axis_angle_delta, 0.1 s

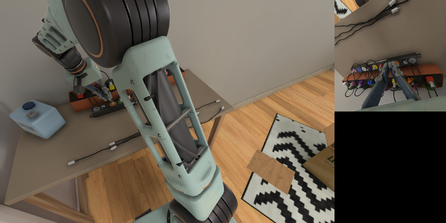R 568 120 929, 23 -28 -93, 7 96 -27, 11. Base. Camera -7 100 1348, 63 -30 -71, -43 -90 0

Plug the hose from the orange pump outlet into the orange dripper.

position: 2.0 2.7 0.0; rotation: 0.35 -0.72 -0.60 9.5; gripper: 0.0
base: 0.0 0.0 0.0
